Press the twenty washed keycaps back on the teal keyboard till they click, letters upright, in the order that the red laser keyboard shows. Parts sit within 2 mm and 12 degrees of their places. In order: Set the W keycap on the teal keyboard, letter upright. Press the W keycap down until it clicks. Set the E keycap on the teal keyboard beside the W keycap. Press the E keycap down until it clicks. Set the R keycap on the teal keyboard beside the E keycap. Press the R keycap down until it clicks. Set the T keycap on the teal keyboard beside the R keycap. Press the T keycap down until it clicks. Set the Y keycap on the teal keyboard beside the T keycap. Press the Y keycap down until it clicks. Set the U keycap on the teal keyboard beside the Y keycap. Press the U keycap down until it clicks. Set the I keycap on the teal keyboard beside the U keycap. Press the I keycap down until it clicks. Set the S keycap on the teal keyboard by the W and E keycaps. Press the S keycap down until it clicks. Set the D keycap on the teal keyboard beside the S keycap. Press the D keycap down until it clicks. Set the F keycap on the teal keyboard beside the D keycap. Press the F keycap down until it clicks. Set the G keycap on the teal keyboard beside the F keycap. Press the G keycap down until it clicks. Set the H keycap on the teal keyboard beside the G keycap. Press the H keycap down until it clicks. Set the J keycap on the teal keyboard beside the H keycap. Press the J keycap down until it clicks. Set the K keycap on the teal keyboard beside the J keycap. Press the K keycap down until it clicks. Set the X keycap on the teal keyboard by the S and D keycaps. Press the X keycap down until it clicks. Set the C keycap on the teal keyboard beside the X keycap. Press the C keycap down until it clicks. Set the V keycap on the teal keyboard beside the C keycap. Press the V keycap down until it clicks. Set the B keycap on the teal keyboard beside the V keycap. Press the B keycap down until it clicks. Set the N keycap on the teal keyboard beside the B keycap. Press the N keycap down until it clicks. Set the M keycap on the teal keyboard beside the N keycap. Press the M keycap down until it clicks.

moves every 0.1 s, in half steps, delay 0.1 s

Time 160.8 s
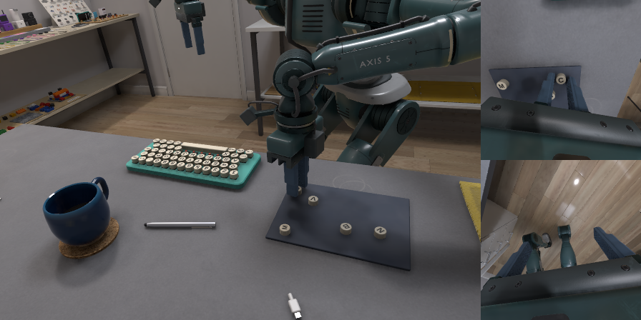C531 R460554496501600500458500591110e457511570 L516594370501600499561500579023e590526364

hold
L500500500499500502477
hold
hold
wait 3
L500486500
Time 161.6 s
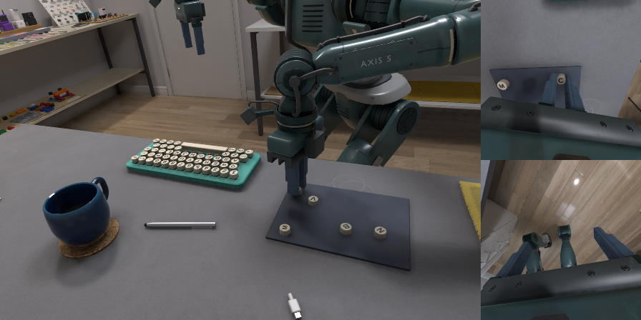C531 R460554496501600500458500591110e457511570 L516594371500600499561501579015e590526364

L499470502
L491462508500492500500
L482464515501482498500e480484498
L466470527501468498500e459478495
L453476540500452500500
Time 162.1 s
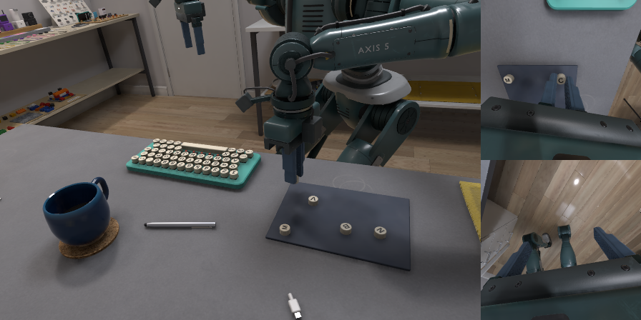C531 R460554496501600500458500591110e457511570 L514587372500600499556501583015e588525364

L439484552500438500500
L430490561500430500500
L424496566500422500500
L421502567501420503500e403482513
L425506564501422503500
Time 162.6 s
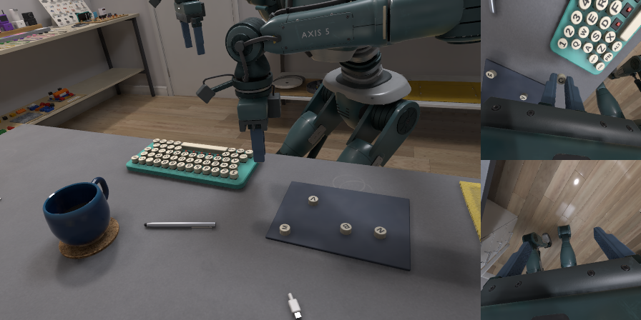C531 R460554496500600500458500591110e457511570 L498583386501600499503501600015e569520364

L430506559501428503500
L441510552502438501500
L450510543500448500500
L463510530499460502500
L474508521499472502500
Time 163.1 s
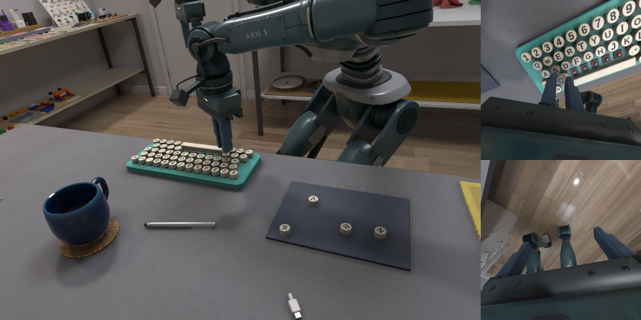C531 R460554496500600500458500591110e457511570 L481585401500600500445500584015e548518369

L485506514502484501500
L491504508502492501500
hold
hold
L500500500
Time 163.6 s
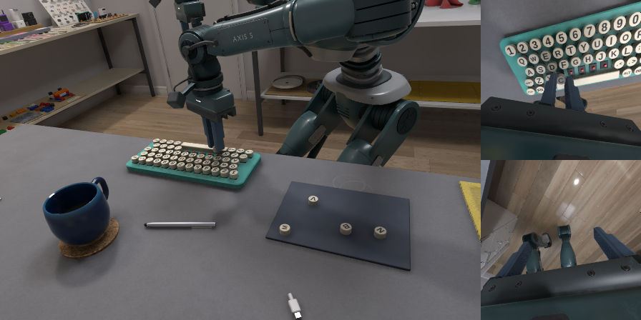C531 R460554496501600500458500591110e457511570 L477586404499600500434499575015e543519371

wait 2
L500506500498498499500
L500512500498494499500e495498503
L500514500e495500503
L501510498e497500501
L503508499
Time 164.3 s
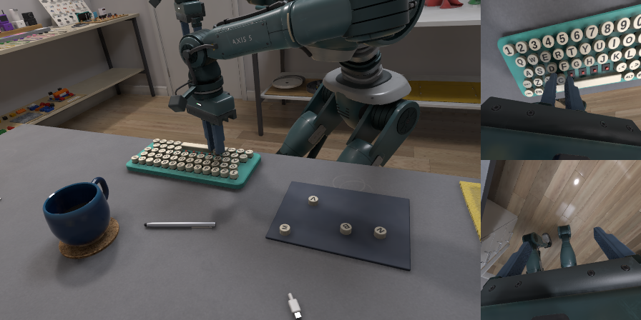C531 R460554496501600500458500591110e457511570 L477589404499600499432500573015e542518372

hold
hold
hold
L500500500500500500510
L500500500500500500507
hold
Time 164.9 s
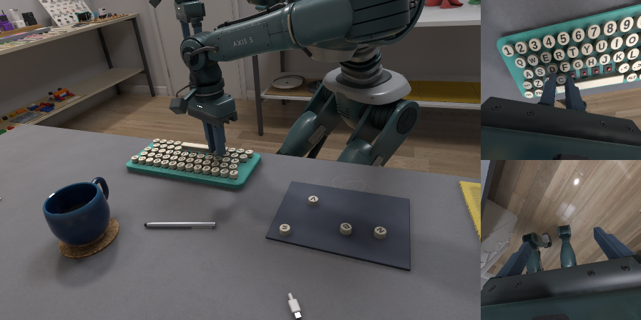C531 R460554496501600500458500591110e457511570 L477589404499600499432500573021e543519372

hold
L500498500
L500496500
L498496499
hold
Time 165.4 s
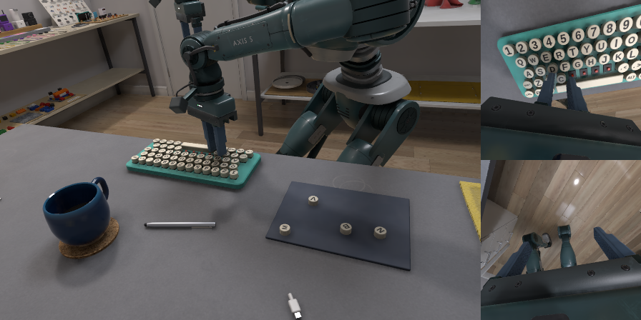C531 R460554496501600500458500591110e457511570 L477589404499600499432500573022e543519371

L500498500
hold
hold
L500500500500500500478
hold
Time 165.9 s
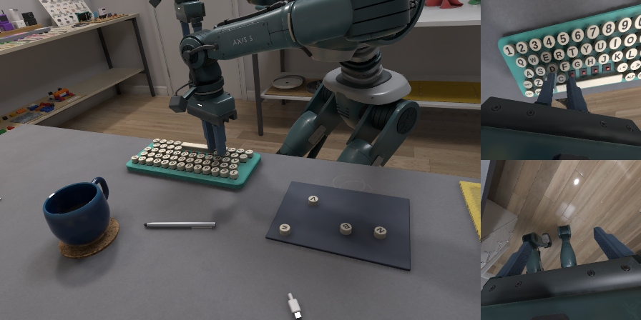C531 R460554496501600500458500591110e457511570 L477589404499600499432500573022e543518372

hold
hold
hold
hold
L499506502
L499512502
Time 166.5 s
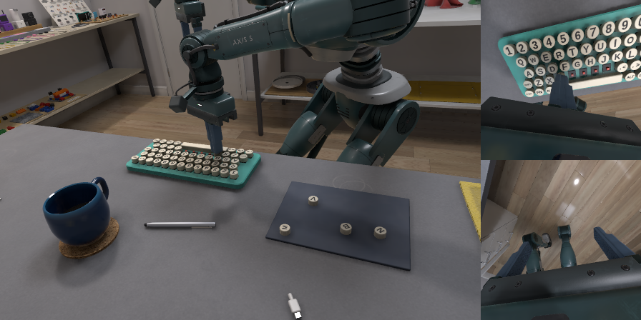C531 R460554496501600500458500591110e457511570 L477589404499600499432500573000e543518371

L502520501
L502528501
L502532501
hold
L502520501
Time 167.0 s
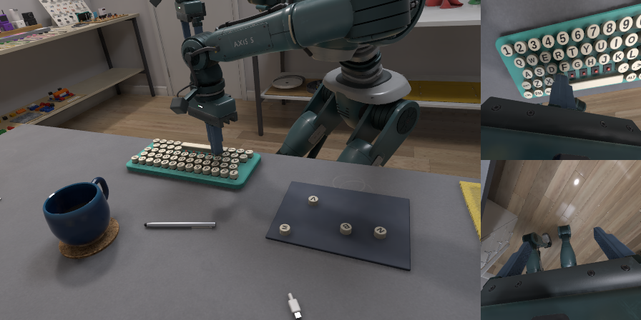C531 R460554496500600500458500591110e457511570 L477590404498600499432500573000e543519371

L502502501
L500492500
L500492500
hold
hold
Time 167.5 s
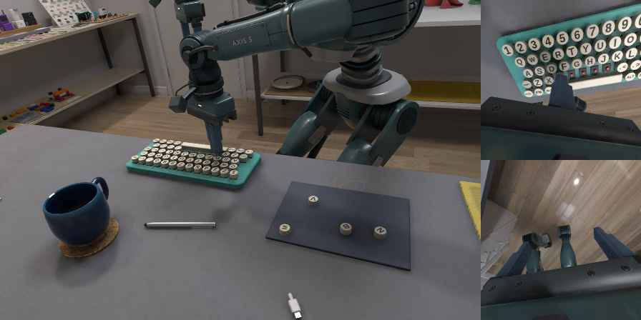C531 R460554496501600500458500591110e457511570 L477589405499600499432500573000e542519372

L500498500
hold
L501498498500500500523
L506494494500502500500
L514490488500504500500
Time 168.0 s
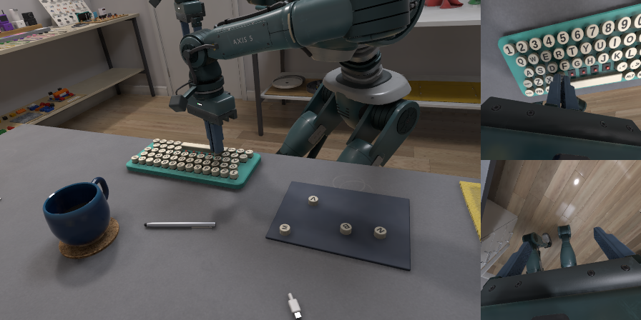C531 R460554496501600500458500591110e457511570 L477588404499600499432500573008e543519371

L530486474500508500500
L545488460500512500500
L563490441500518500500e578498475
L579492427500522500500e594500476
L591494416500526500500
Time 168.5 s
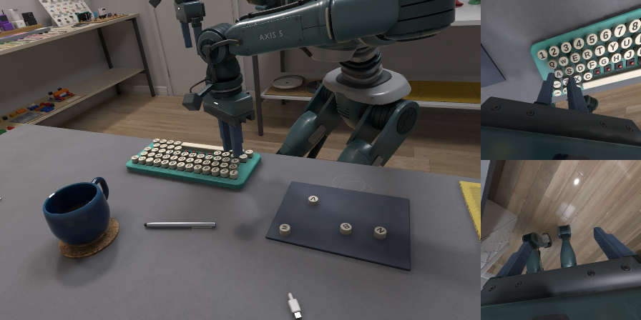C531 R460554496501600500458500591110e457511570 L488585394499600499441500581023e555518367

L596500411501528498500
L594508413501526498500
L587512421500524500500
L575514432498522499500
L563516443499518497500
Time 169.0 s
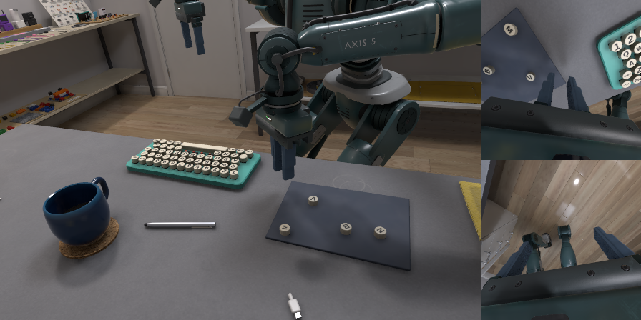C531 R460554496501600500458500591110e457511570 L513586371499600500461500592023e585523364

L546516456499514497500
L531514470500510500500
L519510481
L510508489500502500500
hold
